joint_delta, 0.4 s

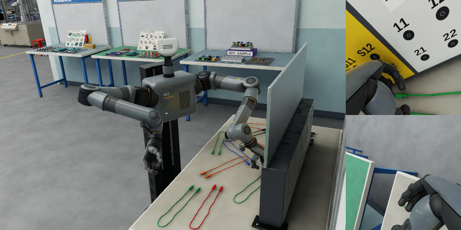R joints 90 103 -94 132 -130 70 46, 524 -349 202, 97 -9 -23, -25 -52 -82, 36, tips 17 20 124, 26 73 124, 6 73 125, -13 40 67. L joints 81 48 -96 96 56 -83 121, 641 156 55, -3 0 -100, -68 -74 2, 14, tips 18 -25 108, 26 -68 109, 6 -44 75, -13 -40 67. Torso joints 661. Base. Camera 1586 -838 921, -81 45 -39, 50 86 -6

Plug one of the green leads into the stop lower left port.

R501500501501501501500501t500500500i500500500m500500500r500500499 L486369510341548440589500t500500500i500500501m500500500r500500500 B500500500
